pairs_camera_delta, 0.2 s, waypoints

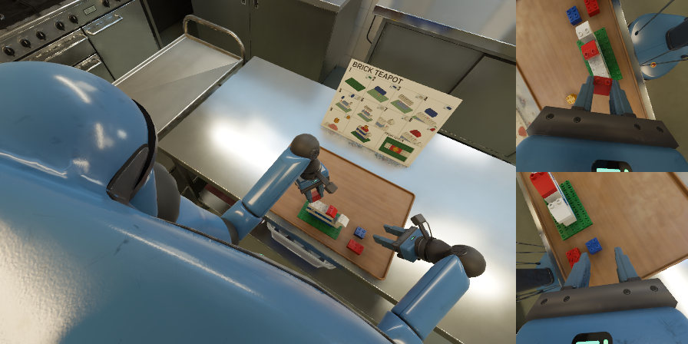R 415 206 762, -37 -4 93, 80 -52 30, 46. L 187 77 762, 29 63 73, -89 45 -3, 31. Base. Camera 1696, 0 -49 -87

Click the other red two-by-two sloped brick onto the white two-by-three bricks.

R: position x=+0 y=+0 z=+0 | L: position x=+20 y=+6 z=-8 rotation rx=-11.8 ry=-8.7 rz=-18.0 grip=-31 | base forward=+0 left=+0 turn_left=+0.0
